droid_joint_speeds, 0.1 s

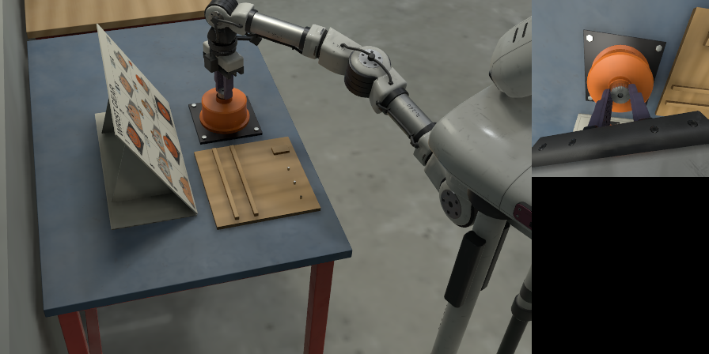R joints 11 105 -95 43 -77 98 125, 909 123 96, 0 0 -100, -100 6 0, 27. Torso joints 552. Base. Camera -318 1001 1208, 56 -47 -68, -63 -78 2

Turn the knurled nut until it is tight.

[-0.01, 0.03, -0.08, -0.02, 0.07, -0.02, 1.75, 0.83, 0.000, 0.000, 0.000, 0.00]
